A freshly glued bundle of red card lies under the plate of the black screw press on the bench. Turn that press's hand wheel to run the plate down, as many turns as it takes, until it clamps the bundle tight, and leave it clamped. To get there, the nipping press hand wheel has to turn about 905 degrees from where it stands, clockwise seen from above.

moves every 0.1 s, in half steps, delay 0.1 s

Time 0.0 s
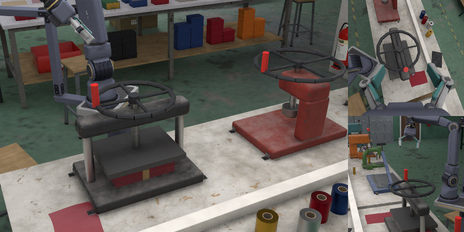C528 R440598558564577504524485404096e425567626

hold
R498506501500504500500
R494516506503512501494
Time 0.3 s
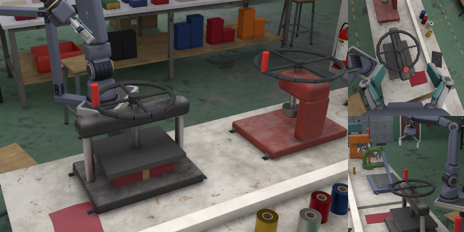C528 R440598558564577503524485404096e425567626

R490526507504520500500
R489532508504526500490
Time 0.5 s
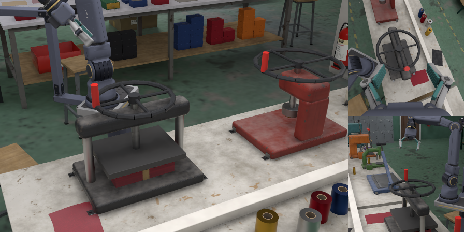C528 R439600559564577501518486403093e424567628

R487536509504532500500
R487538509505536502494
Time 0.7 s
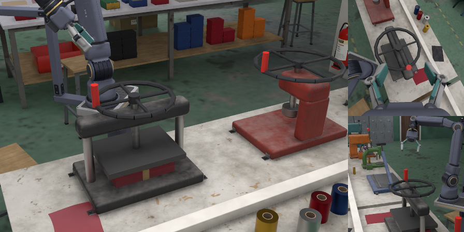C528 R438604560564577495507488401085e422568633

R489538508505536502500
R489536506505536502494
